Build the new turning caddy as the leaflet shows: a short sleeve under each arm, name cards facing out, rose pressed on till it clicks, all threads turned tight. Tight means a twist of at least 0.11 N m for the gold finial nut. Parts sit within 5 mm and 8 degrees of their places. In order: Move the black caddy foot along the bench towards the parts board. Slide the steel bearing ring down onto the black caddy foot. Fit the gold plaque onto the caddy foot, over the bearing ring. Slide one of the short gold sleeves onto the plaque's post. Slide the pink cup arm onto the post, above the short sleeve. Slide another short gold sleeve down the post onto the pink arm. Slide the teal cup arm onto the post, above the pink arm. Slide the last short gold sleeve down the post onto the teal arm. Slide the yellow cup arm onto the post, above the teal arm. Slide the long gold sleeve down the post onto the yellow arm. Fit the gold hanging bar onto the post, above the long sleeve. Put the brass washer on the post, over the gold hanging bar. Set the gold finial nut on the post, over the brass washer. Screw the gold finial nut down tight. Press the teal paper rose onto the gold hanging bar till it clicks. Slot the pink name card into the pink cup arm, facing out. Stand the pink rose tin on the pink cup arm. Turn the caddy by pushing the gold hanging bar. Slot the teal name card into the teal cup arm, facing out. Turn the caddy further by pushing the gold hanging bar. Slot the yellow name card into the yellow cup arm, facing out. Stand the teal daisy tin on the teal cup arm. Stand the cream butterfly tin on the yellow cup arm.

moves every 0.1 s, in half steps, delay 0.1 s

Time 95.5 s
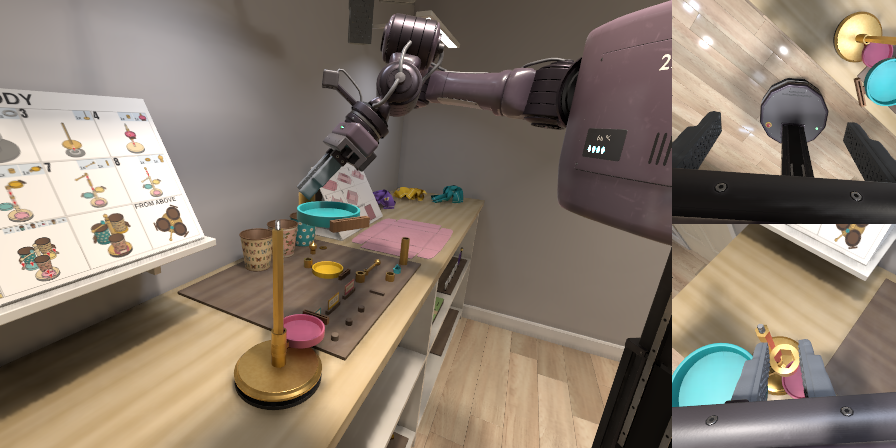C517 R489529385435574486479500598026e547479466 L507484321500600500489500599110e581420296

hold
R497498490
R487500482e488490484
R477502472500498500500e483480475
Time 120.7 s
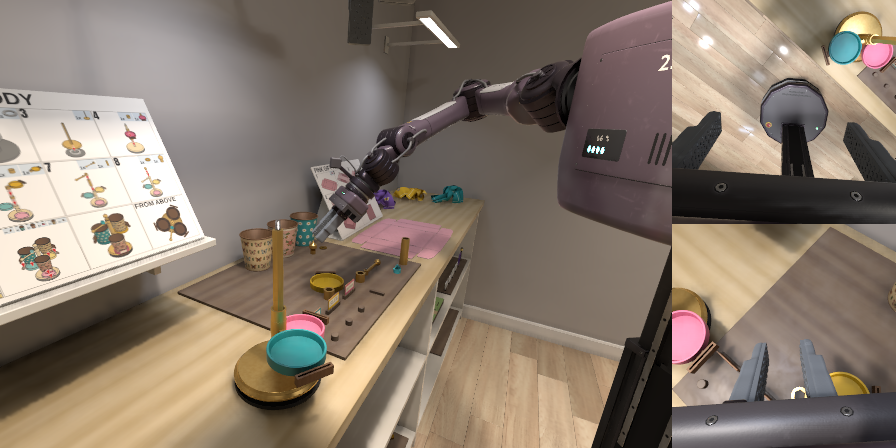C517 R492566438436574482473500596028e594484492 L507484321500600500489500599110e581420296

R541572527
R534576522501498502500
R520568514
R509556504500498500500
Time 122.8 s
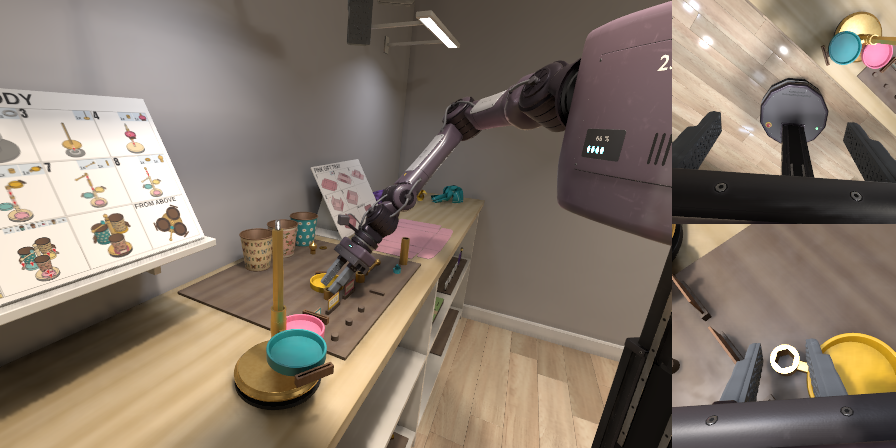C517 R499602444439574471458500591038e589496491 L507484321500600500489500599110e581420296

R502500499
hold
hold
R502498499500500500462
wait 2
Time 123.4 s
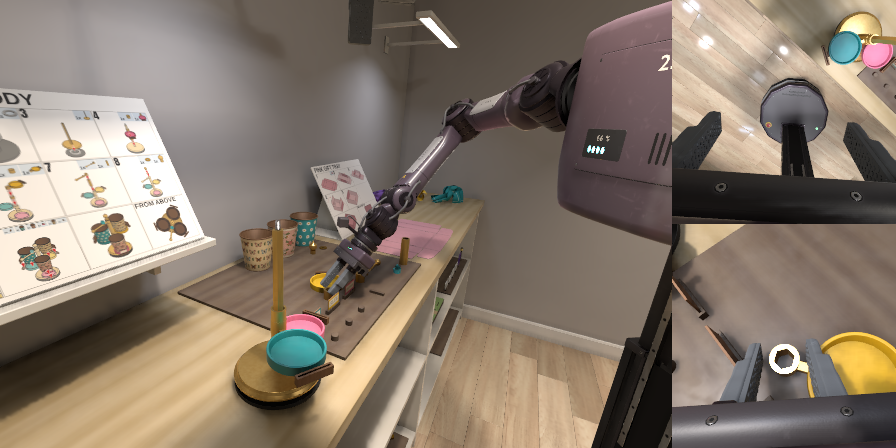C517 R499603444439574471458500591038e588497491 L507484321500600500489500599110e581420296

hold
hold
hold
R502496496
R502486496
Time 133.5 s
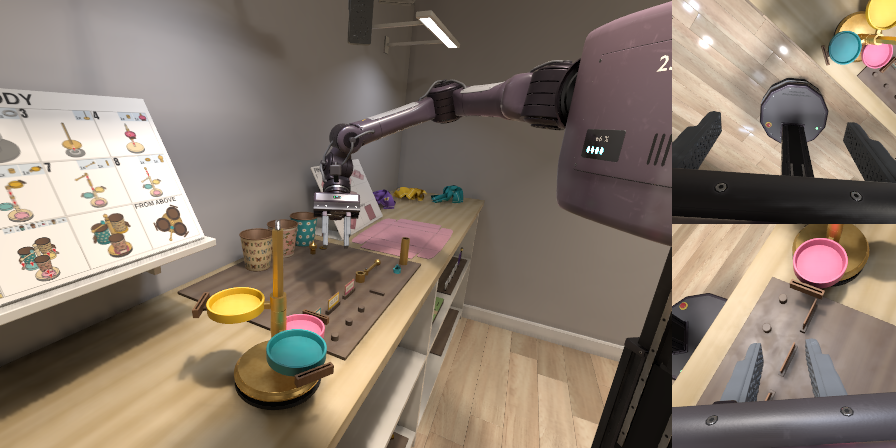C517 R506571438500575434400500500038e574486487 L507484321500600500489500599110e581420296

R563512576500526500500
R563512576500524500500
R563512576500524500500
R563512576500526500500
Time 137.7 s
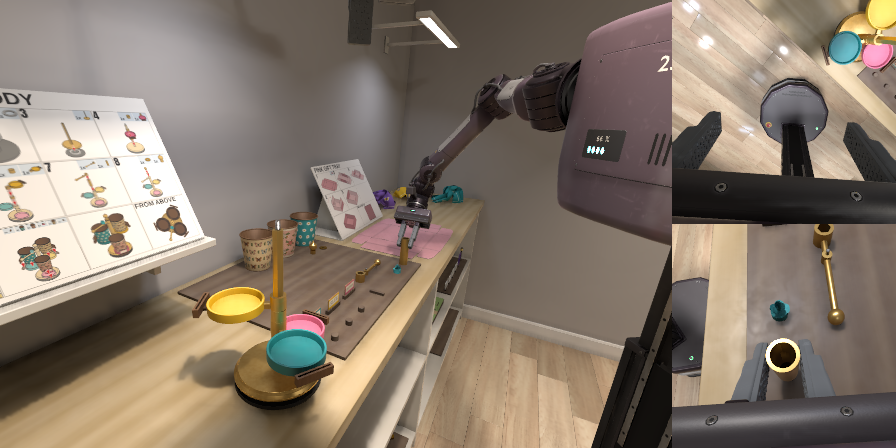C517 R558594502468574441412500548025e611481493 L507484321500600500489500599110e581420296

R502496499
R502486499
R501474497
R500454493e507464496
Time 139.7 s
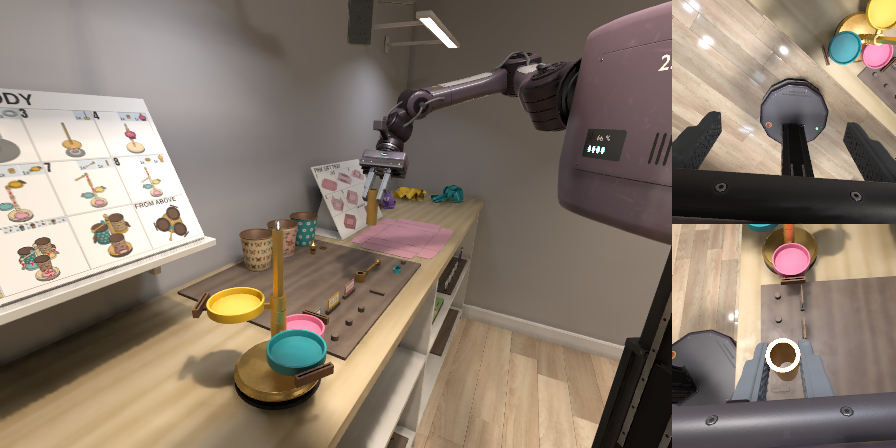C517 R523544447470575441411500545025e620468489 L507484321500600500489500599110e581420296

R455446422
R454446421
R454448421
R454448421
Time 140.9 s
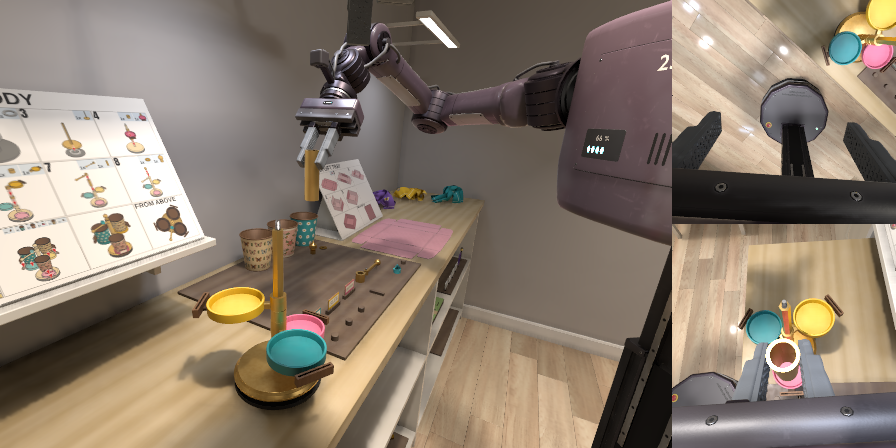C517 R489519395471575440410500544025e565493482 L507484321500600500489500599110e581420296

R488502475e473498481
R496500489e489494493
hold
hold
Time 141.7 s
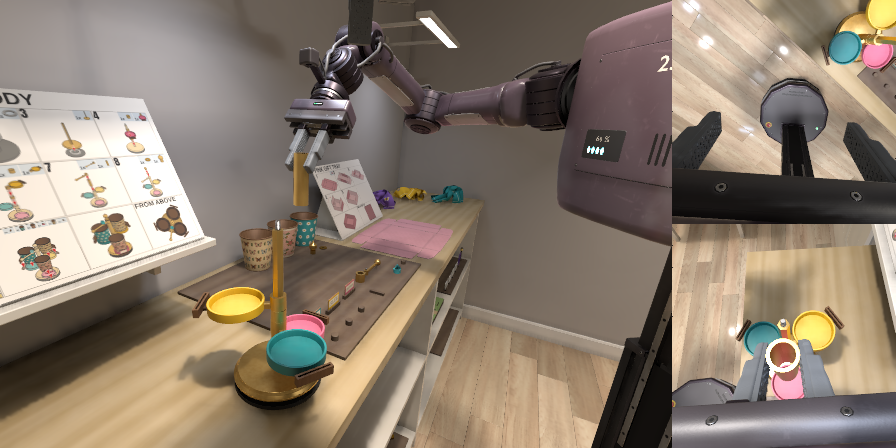C517 R486520390470574440410500544025e559493478 L507484321500600500489500599110e581420296

R486500460
R480500449
R478500446500500500500
R481502448e465494465
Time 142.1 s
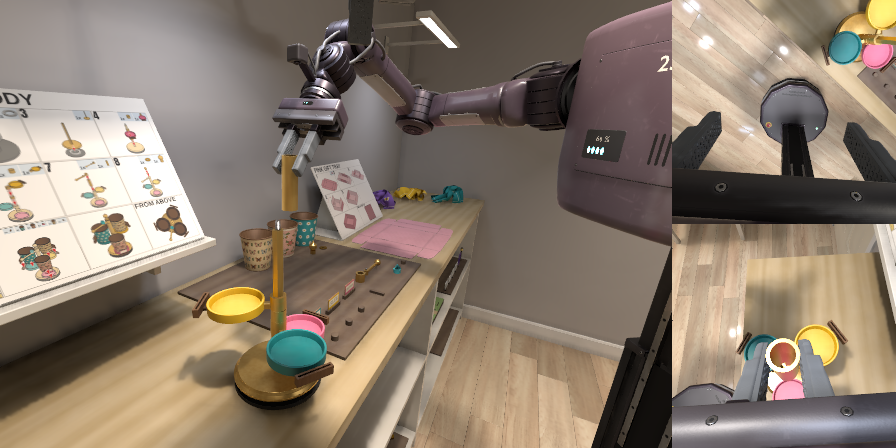C517 R482520380471574440410500544025e552494472 L507484321500600500489500599110e581420296

R488510463e478486478
R496520481
R501526495
R504526500
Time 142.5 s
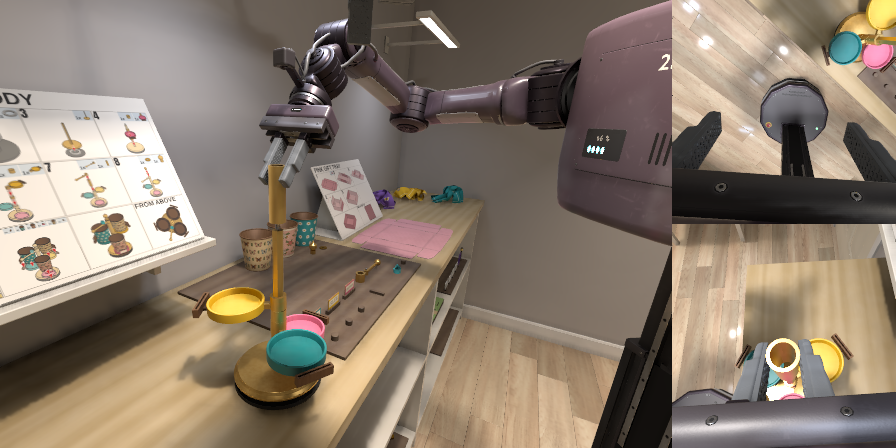C517 R479524374471575440410500544025e548492468 L507484321500600500489500599110e581420296

R503524501
R502526499
R502542496
R502560496
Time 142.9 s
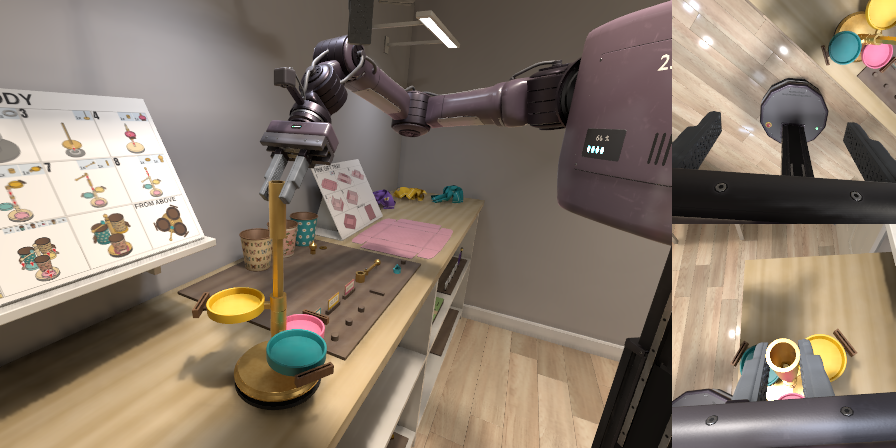C517 R479530374471574440410500544025e549495468 L507484321500600500489500599110e581420296

R503576498
R504582500
R504570500
R502550499
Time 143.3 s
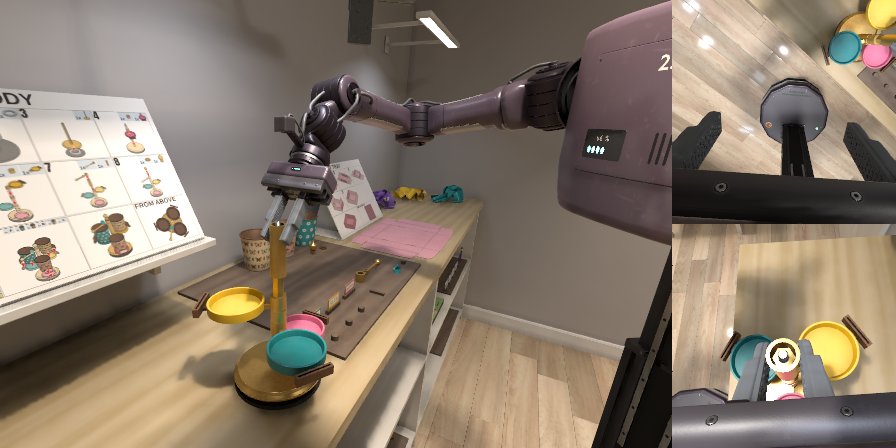C517 R479548374471575440410500544025e551501469 L507484321500600500489500599110e581420296

R503534498
R503522498
R503510498
hold
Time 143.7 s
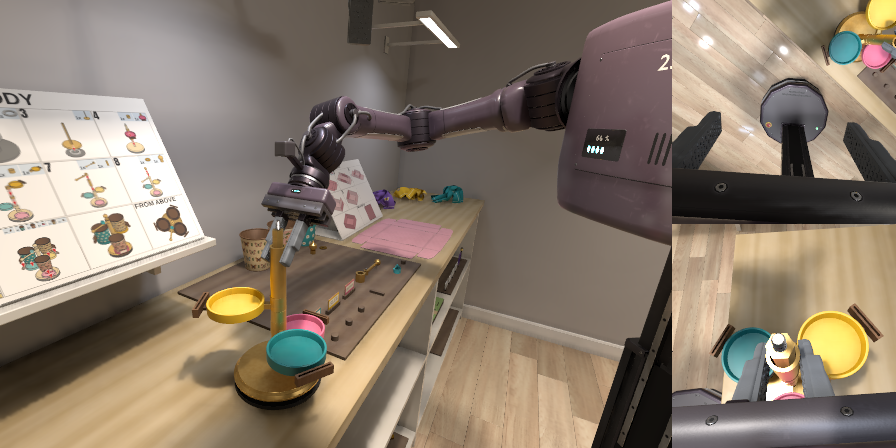C517 R479555374471574440410500544025e552504469 L507484321500600500489500599110e581420296

hold
R502500499500500500513
hold
hold
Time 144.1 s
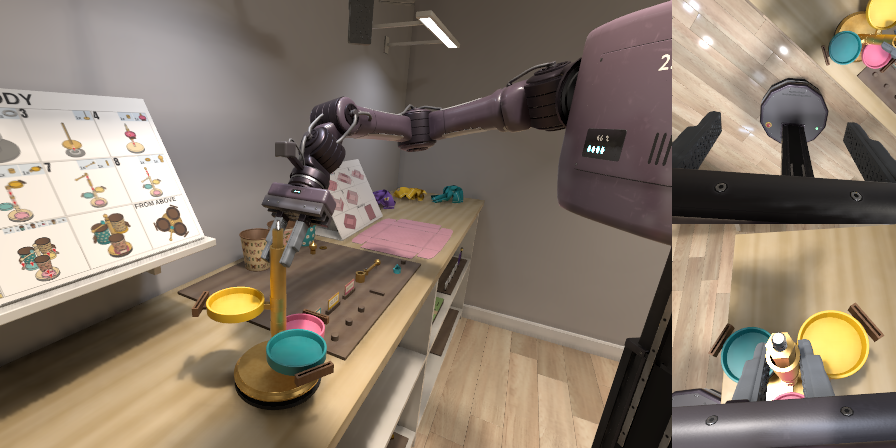C517 R479555374471574440410500544025e552504469 L507484321500600500489500599110e581420296

hold
hold
hold
R506494503
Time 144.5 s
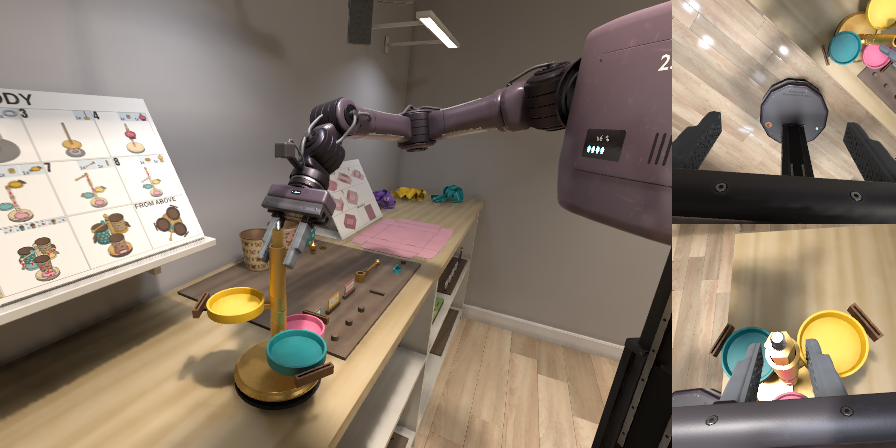C517 R479555374471574440410500544038e552504469 L507484321500600500489500599110e581420296

R512492512
R517486529
R527478549
R537478571
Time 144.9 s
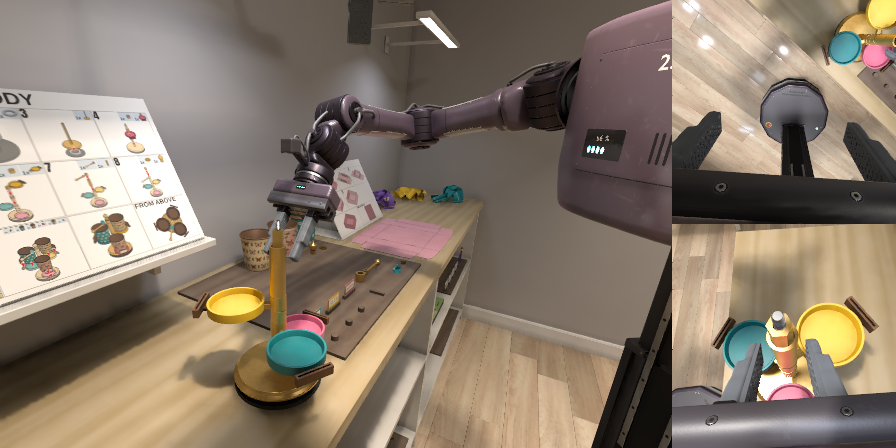C517 R481553379470574440410500544038e554503472 L507484321500600500489500599110e581420296

R545482585500498500500
R547492593
R547506596500498500500
R545520592500496500500
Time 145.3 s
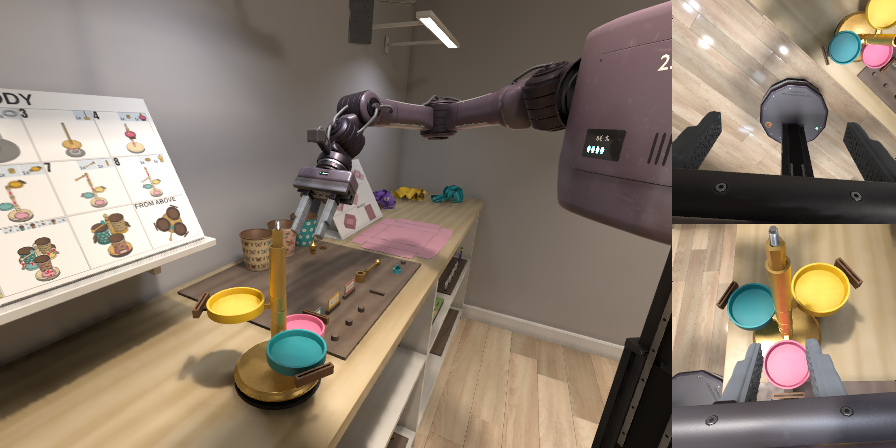C517 R491550399471574440410500543038e569497484 L507484321500600500489500599110e581420296

R544532588
R542542584500496500500
R540550583500494500500
R539556582
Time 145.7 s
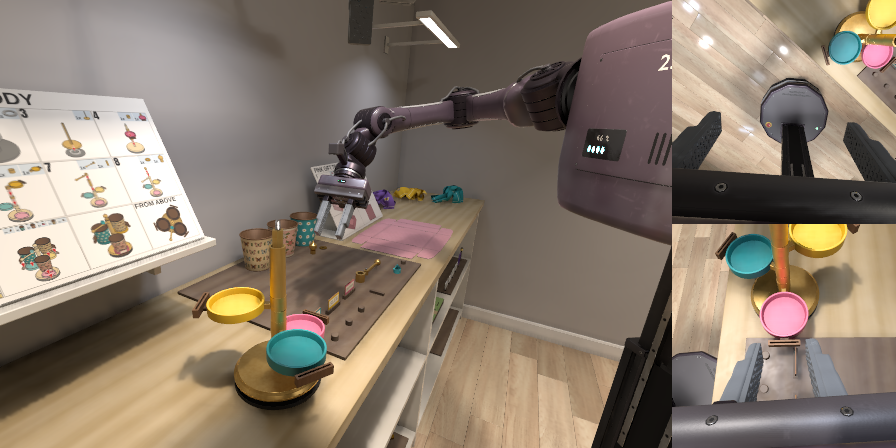C517 R500559419473574439409500540038e586490491 L507484321500600500489500599110e581420296

R539556582502496499500
R539556582502494499500
R539556582500496500500
R539556582500496500500
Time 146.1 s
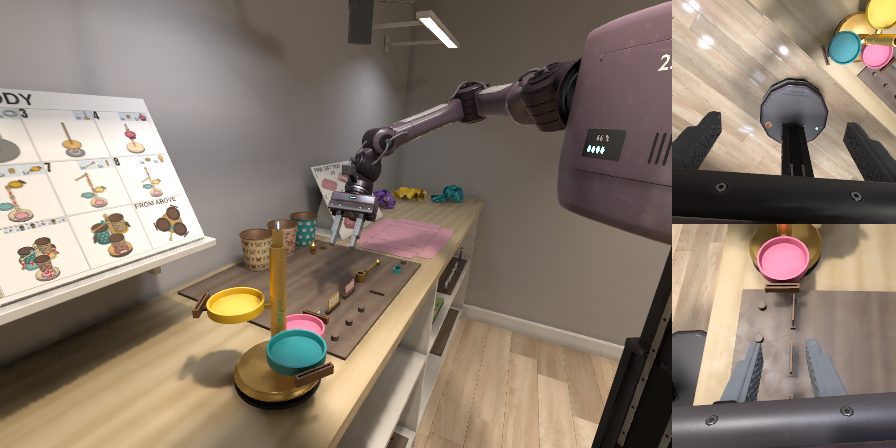C517 R508572438475574438407500537038e593485492 L507484321500600500489500599110e581420296

R539554582500496500500
R539554582500496500500
R539556582500496500500
R537552576500496500500
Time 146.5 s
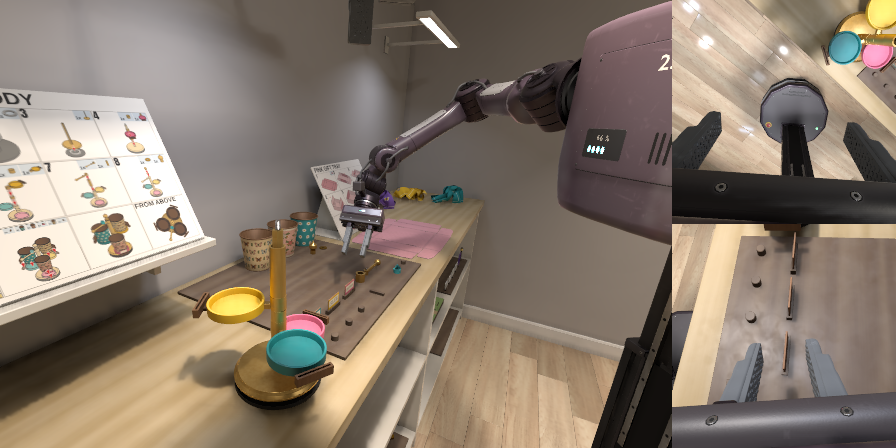C517 R516584457477574437406500534038e595484493 L507484321500600500489500599110e581420296

R532544567502496499500
R524534549
R518522531
R511510515
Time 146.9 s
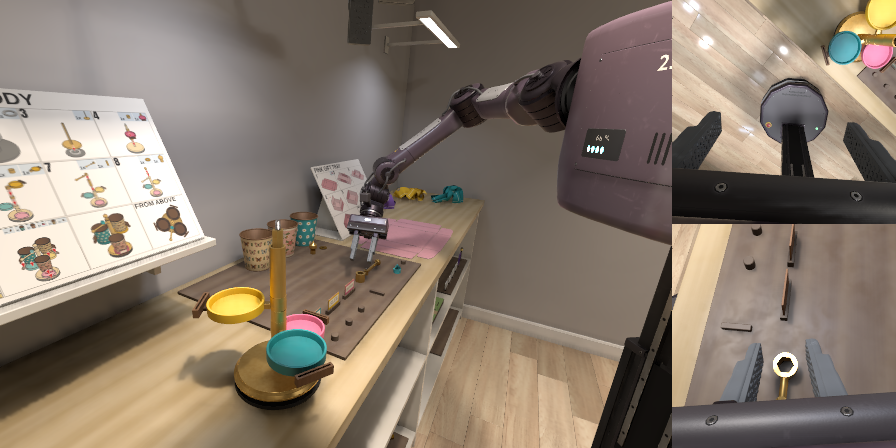C517 R522594470479574436405500532038e593487492 L507484321500600500489500599110e581420296

R506502503
hold
hold
R500508496
R499520494
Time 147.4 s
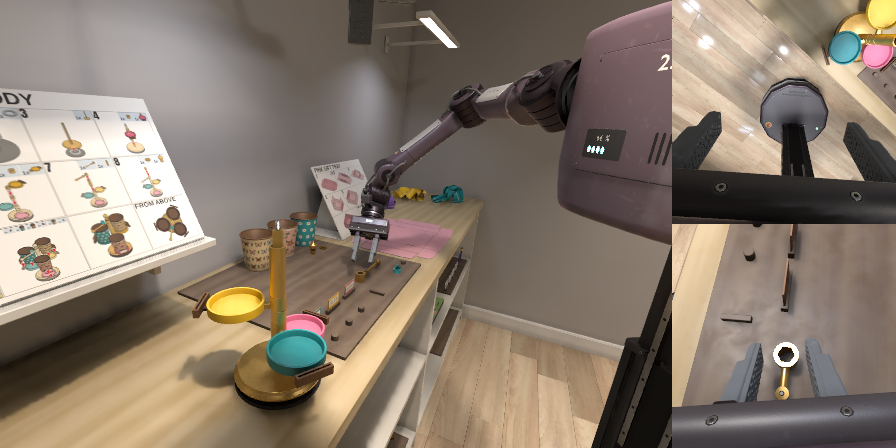C517 R523595471479574437405500532038e593488492 L507484321500600500489500599110e581420296

R500532488
R499540487
R498534489
R500522493
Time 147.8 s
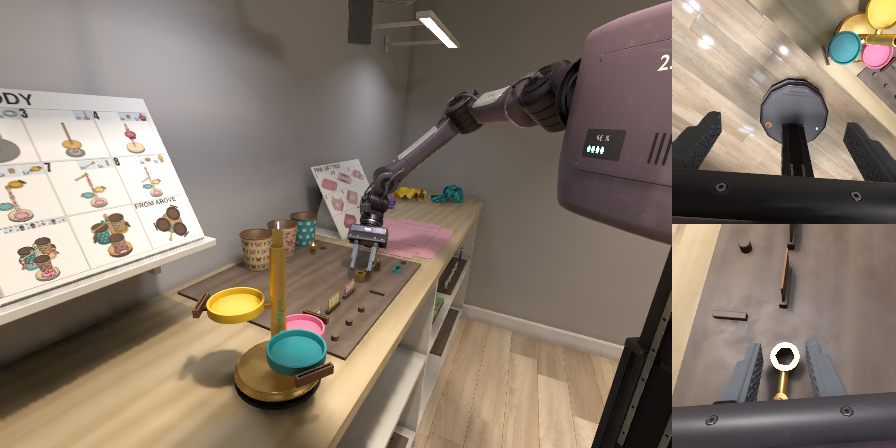C517 R522602470479574437405500532038e590492492 L507484321500600500489500599110e581420296

R502510496
hold
hold
hold
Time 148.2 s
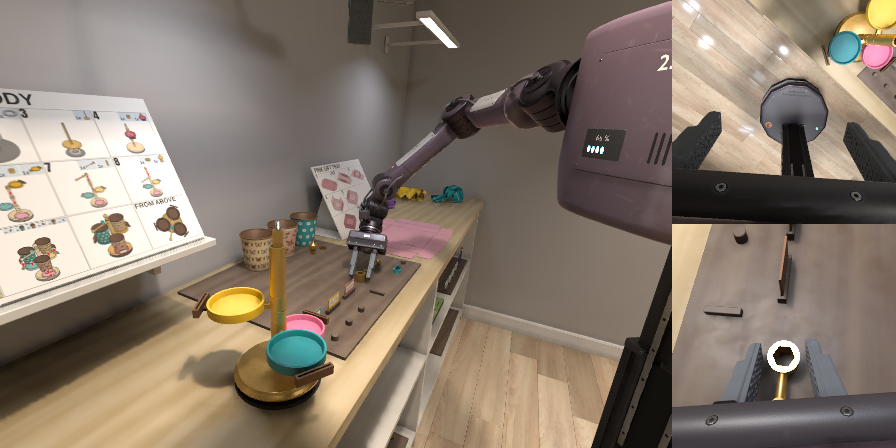C517 R522605469479574437405500532038e589495491 L507484321500600500489500599110e581420296

R501498497500500500462
hold
hold
hold
hold
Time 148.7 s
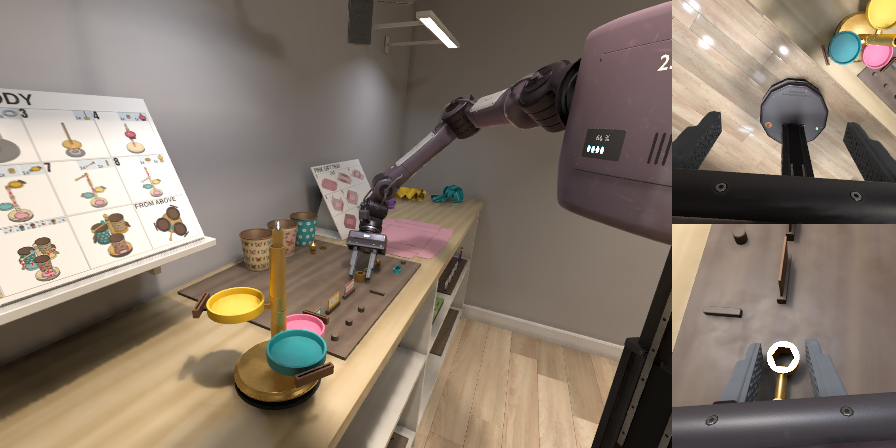C517 R522605469479574437405500532038e588495491 L507484321500600500489500599110e581420296

hold
R503496498
R503488498
R502476499
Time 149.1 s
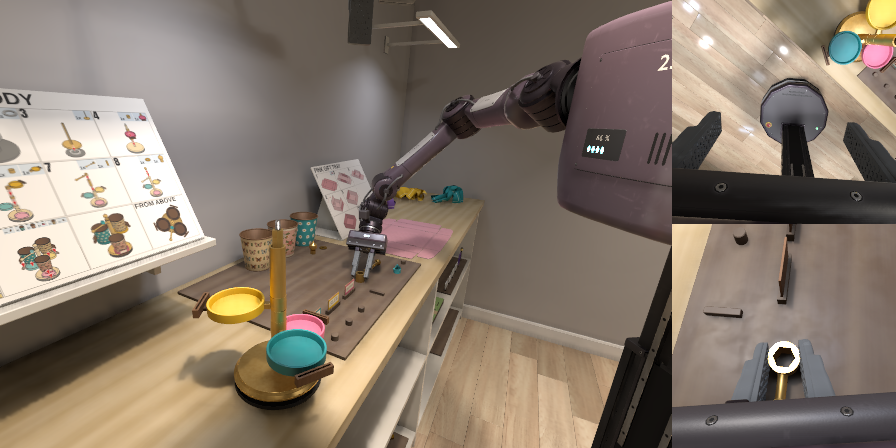C517 R522605469479574437405500532025e589495491 L507484321500600500489500599110e581420296

R501454497
R498438489500502500500
R490432471500510500500
R480432449500518500500
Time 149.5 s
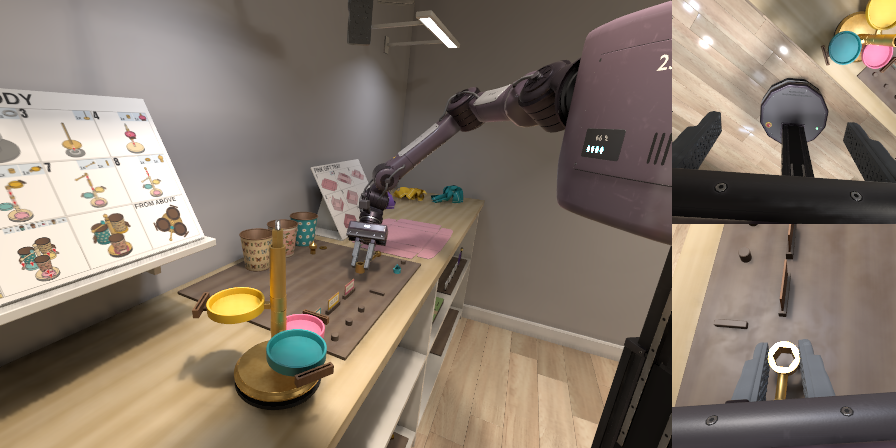C517 R521598469479575437405500532025e592489492 L507484321500600500489500599110e581420296

R471436434500522500500
R466442427498524501500
R463442424499526503500
R464442426501528502500e517494502
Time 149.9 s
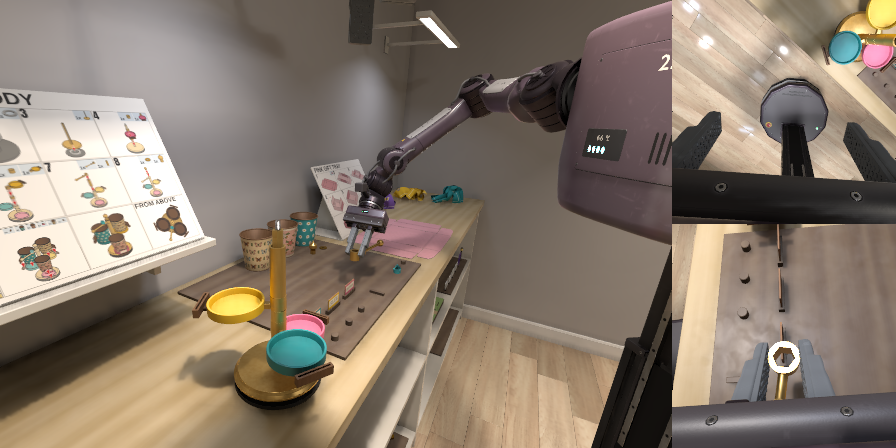C517 R515582455469574441412501547025e598480493 L507484321500600500489500599110e581420296

R465442425500528500500
R467442424500526500500
R467442424500526500500
R465442425500526500500
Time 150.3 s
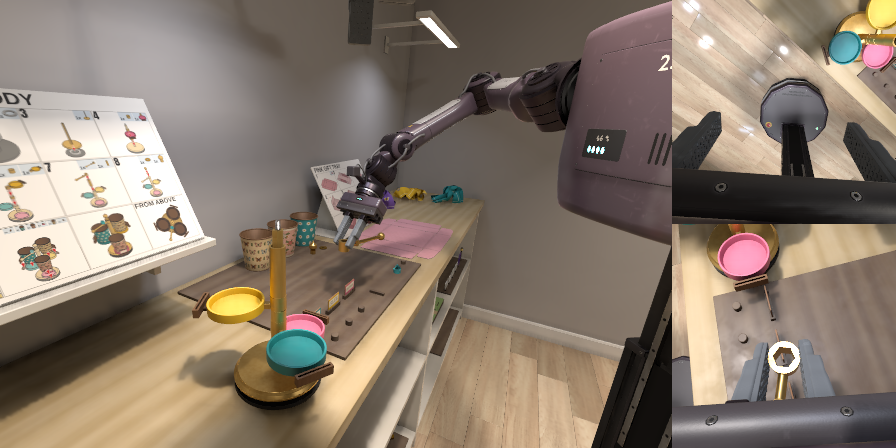C517 R506570438457575449424500565025e600479493 L507484321500600500489500599110e581420296

R464442423500526500500
R465444425500528500500
R466442427501528502500
R467442424501526502500
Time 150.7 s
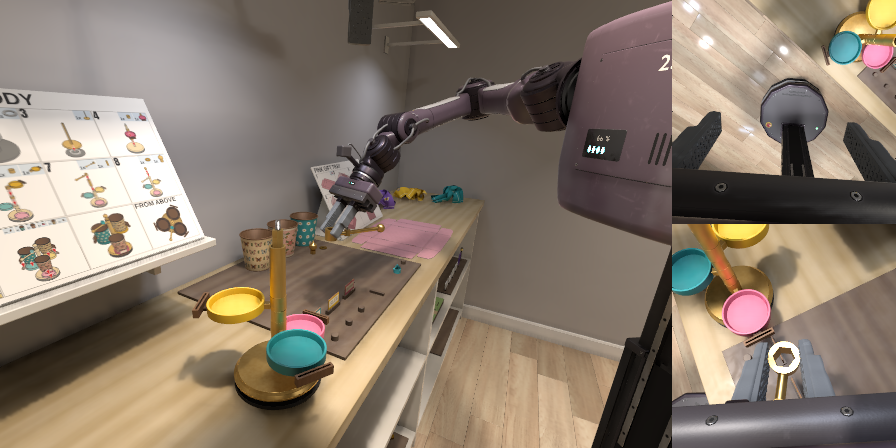C517 R498557422447575459439500580025e594484493 L507484321500600500489500599110e581420296

R467442424500526500500
R465442425500528500500
R466442427500528500500e381536440
R469444428500526500500e379520425
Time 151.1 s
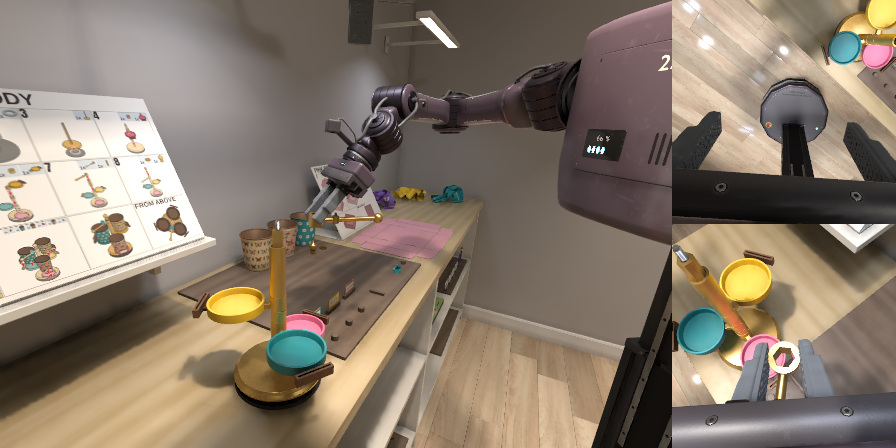C517 R490545405440574471457500590025e575495487 L507484321500600500489500599110e581420296

R473452435500524500500e393502424
R480460447502520499500e413482435
R488470463502514499500e440474449
R495482480500508500500e469478472
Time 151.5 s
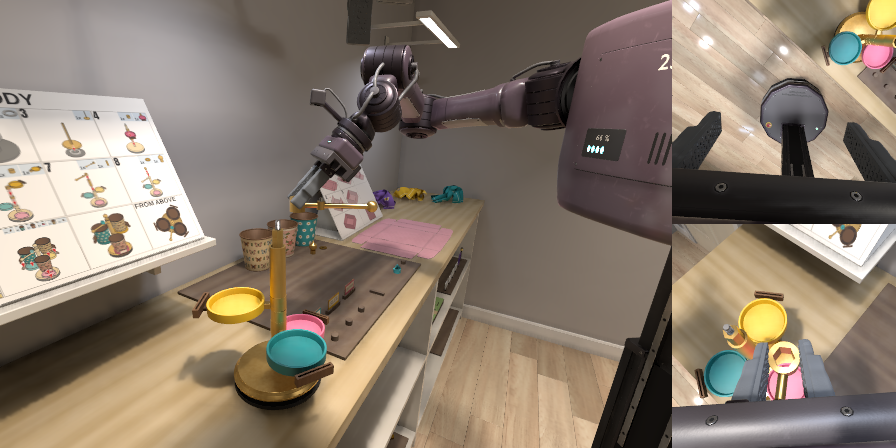C517 R483534391436574482474500597025e552495472 L507484321500600500489500599110e581420296

R499490491e487492486
hold
R502500499500500500500
R502500499
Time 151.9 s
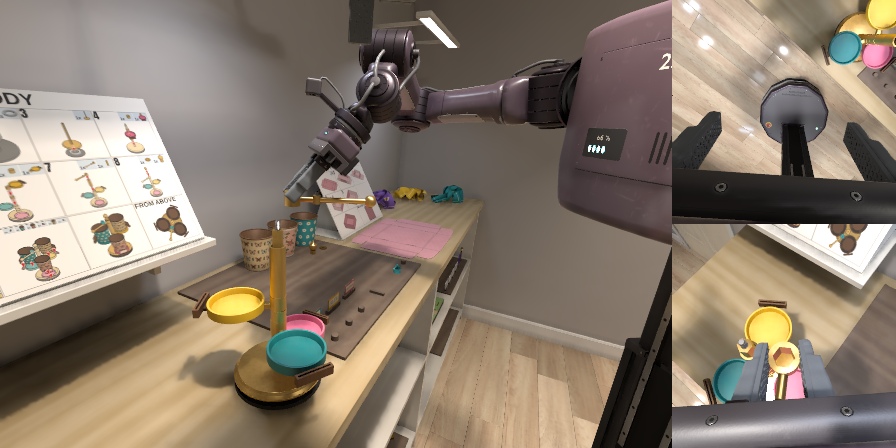C517 R482531389435574485477500597025e548492468 L507484321500600500489500599110e581420296

hold
hold
R502498487
R499498478e483490480
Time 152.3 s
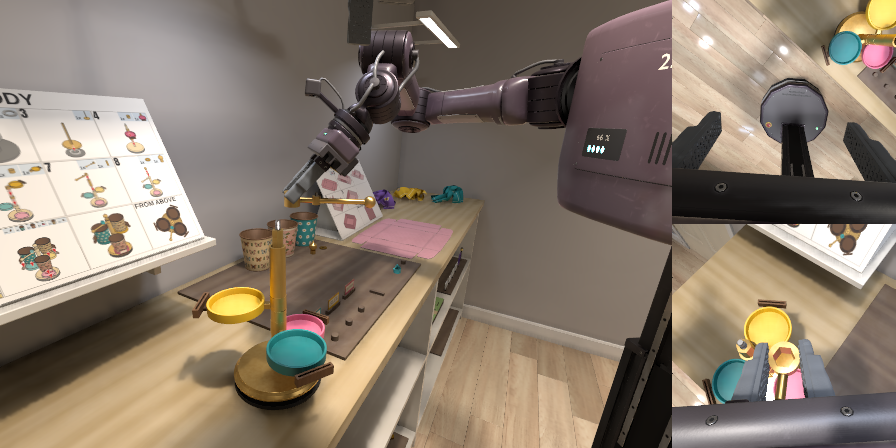C517 R482532389435574485477500597025e548493468 L507484321500600500489500599110e581420296

R492500463e474478471
R488500452e470474460
R488500452e471474459
R491504457e475476466
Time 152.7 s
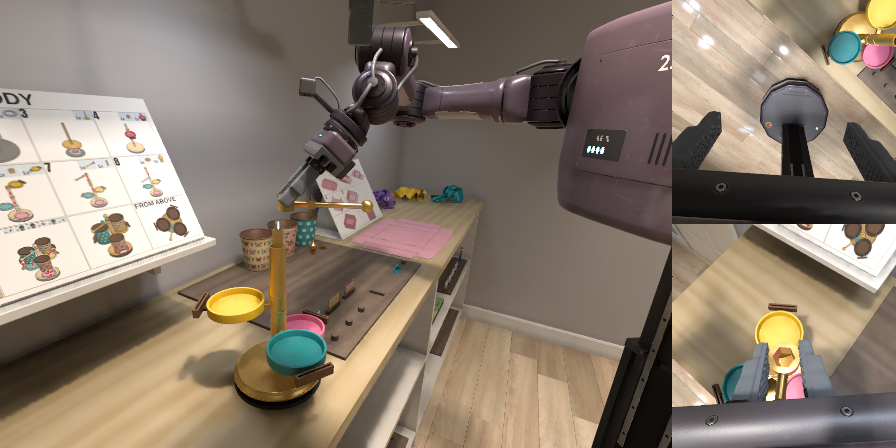C517 R480532382435574485478500597025e543489462 L507484321500600500489500599110e581420296

R498514473e488484479
R501524490e494500494
R503526501
R504522502
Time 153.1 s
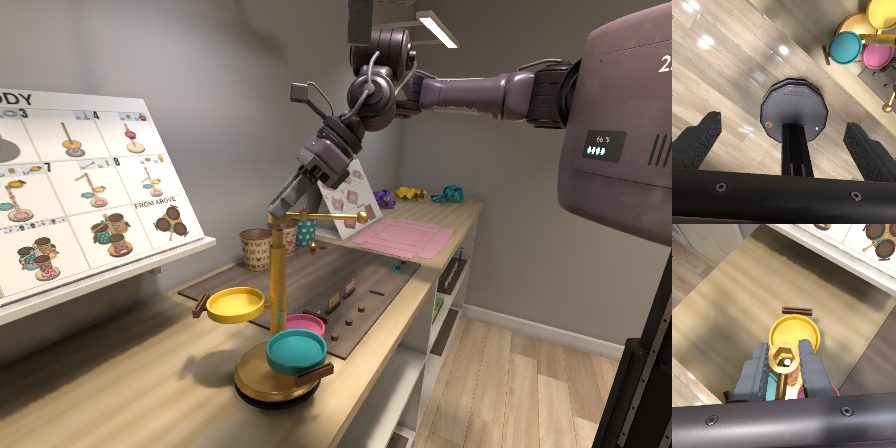C517 R478535375435574485478500597025e540485458 L507484321500600500489500599110e581421297

R504514500
R503508498
R503504498
hold
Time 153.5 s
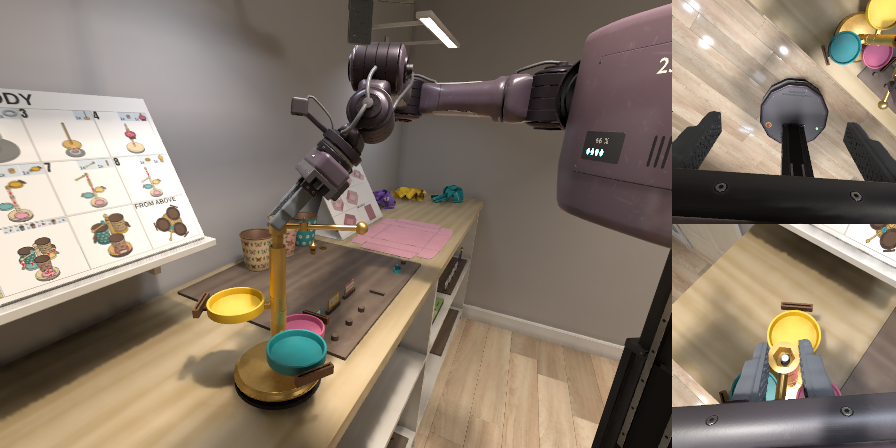C517 R478539376435574485477500597025e540487458 L507484321500600500489500599110e582421297

R503498498
hold
hold
R503504498
R503510498
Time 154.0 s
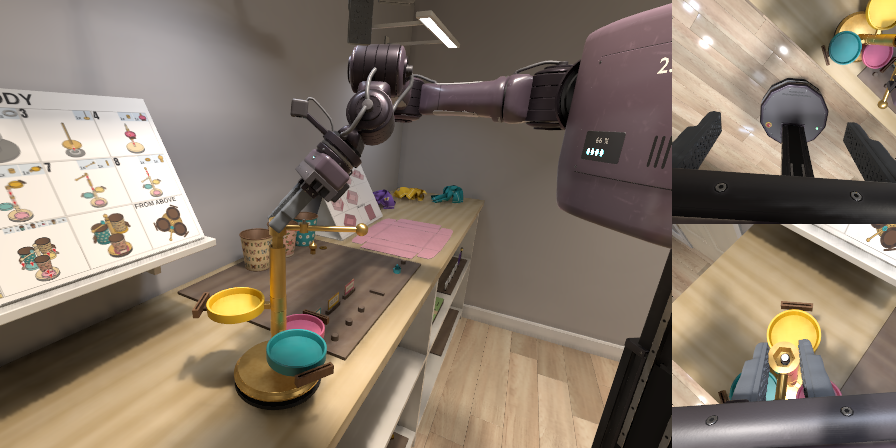C517 R478540376435574485477500597025e540487458 L507484321500600500489500599110e582421297

R503516498
R503518498
R503518498
R503512498
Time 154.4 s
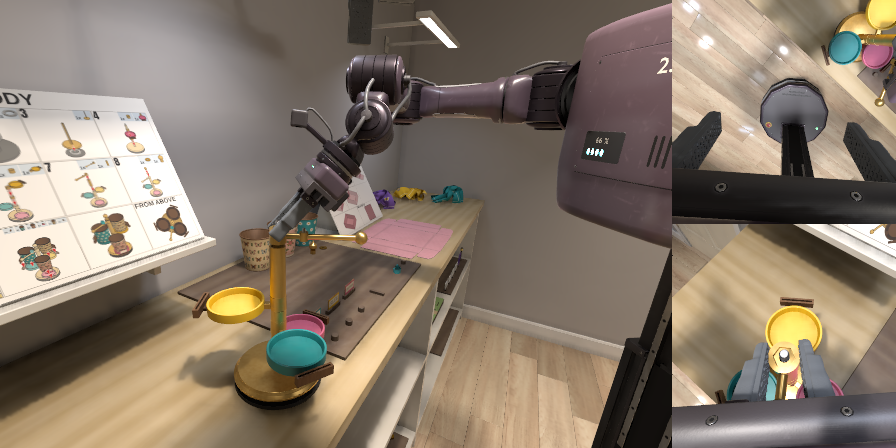C517 R478544376435574485477500597025e540489458 L507484321500600500489500599110e582421297

R503506498
hold
hold
R503500498500500500513
hold
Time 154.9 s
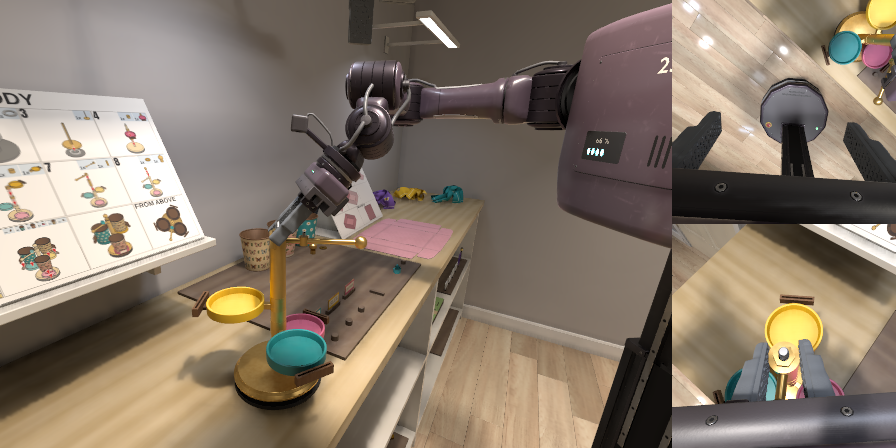C517 R478545376435574485477500597025e540490459 L507484321500600500489500599110e582421297

hold
hold
hold
R510490501
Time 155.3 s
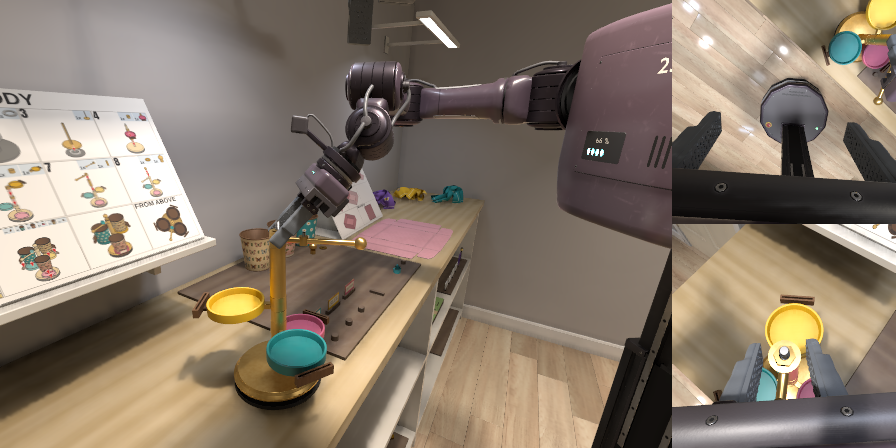C517 R478545375435574485477500597038e540490459 L507484321500600500489500599110e581421297

R521480504
R539466512
R555456519e513464518
R559458537501504497500e521444527
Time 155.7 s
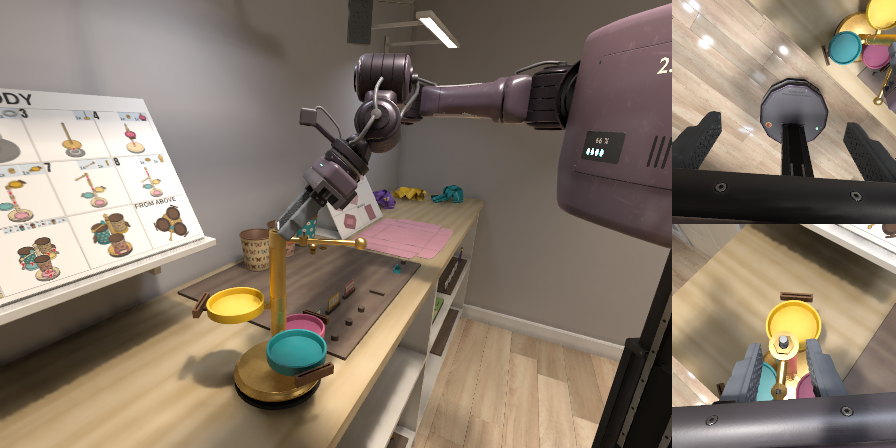C517 R481543376435574485477500597038e542488460 L507484321500600500489500599110e582421297

R557470557500506496500e540438544
R542496580500510493500e555462558
R524518597499514491500e562500563
R510534601499514491500e570520564
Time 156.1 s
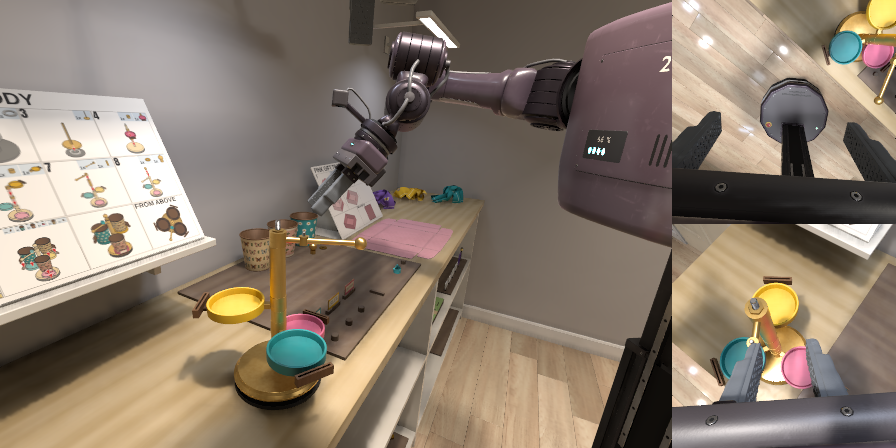C517 R493535386436575486480501598038e550477470 L507484321500600500489500599110e581420296

R504544602499512491500
R501542601499514491500
R503542600499514491500
R502542598499514491500
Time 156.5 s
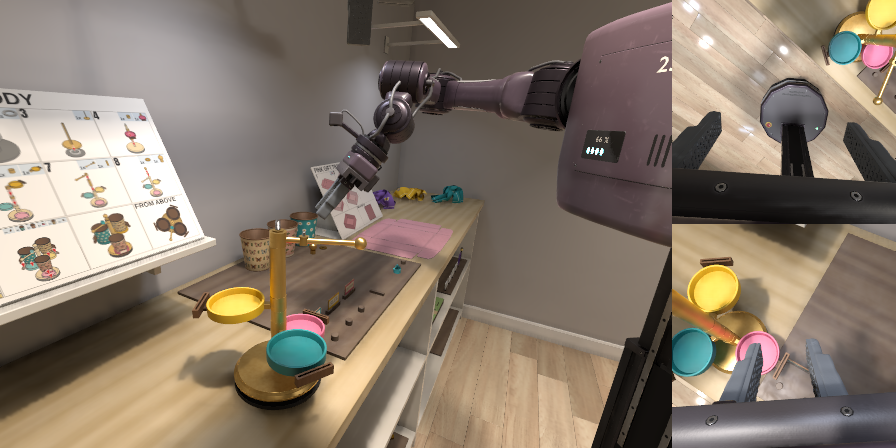C517 R495545412441580493493503600038e567483484 L507484321500600500489500599110e581421297

R502542598499514491500
R502542598499514491500
R502542598499514491500
R502542598499514491500
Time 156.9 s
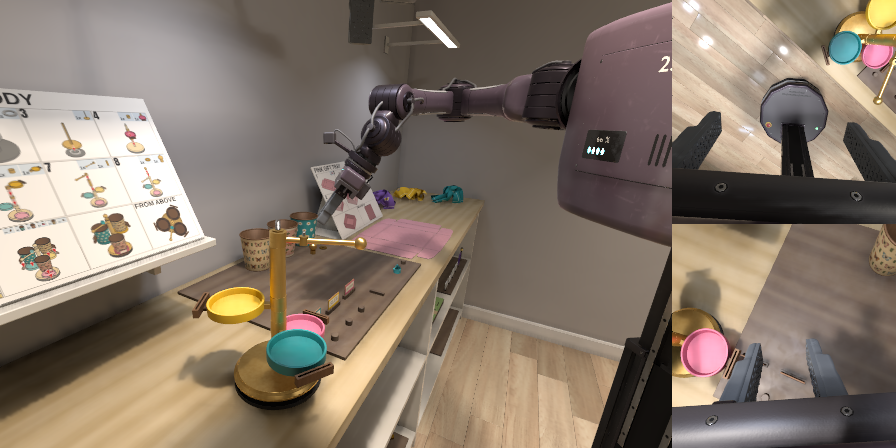C517 R495555435446584499504504600038e582486490 L507484321500600500489500599110e581421297

R503542600499512491500
R502542598499514494500
R502540598499514494500
R502540598499514491500
